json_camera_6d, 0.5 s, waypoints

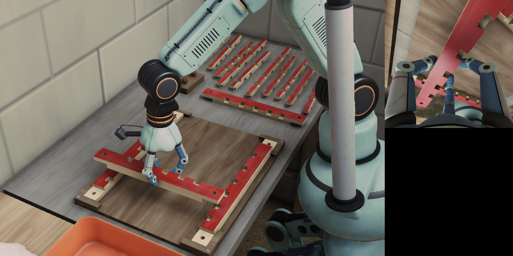R -74 108 1227, -2 83 56, 48 -48 73, 41, tips 0 -34 147, 21 15 144, -21 15 145. Base. Camera 889, 0 -82 -58
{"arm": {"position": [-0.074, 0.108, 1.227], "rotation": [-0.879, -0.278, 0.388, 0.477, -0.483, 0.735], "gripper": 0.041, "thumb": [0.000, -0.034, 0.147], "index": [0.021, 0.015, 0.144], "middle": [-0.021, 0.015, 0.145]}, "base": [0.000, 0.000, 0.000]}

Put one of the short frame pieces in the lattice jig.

{"arm": {"position": [-0.101, 0.163, 1.187], "rotation": [-0.876, -0.277, 0.395, 0.482, -0.468, 0.741], "gripper": 0.026, "thumb": [0.000, -0.021, 0.142], "index": [0.014, 0.008, 0.141], "middle": [-0.014, 0.008, 0.142]}, "base": [0.000, 0.000, 0.000]}
